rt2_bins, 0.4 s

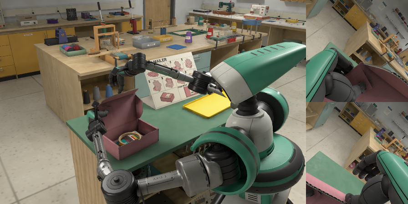R 656 13 273, 30 -9 -95, 92 -22 32, 40, tips 16 18 125, 21 73 125, 4 73 125, -12 74 121, -27 77 109. L 673 77 176, 14 -98 -15, -99 -15 8, 3, tips 18 -36 123, 17 -53 125, 5 -54 126, -12 -57 121, -26 -62 109. Base. Camera -133 835 734, 52 -74 -43, -82 -58 0

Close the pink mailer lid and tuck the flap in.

0 120 126 119 130 135 130 132 127 129 128 128 128 128 128 128 128 128 128 128 128 128 128 128 128 128 128 128 128 255 128 128 128 128 128 128 128 128 128 128 128 128 128 128 128 128 128 128
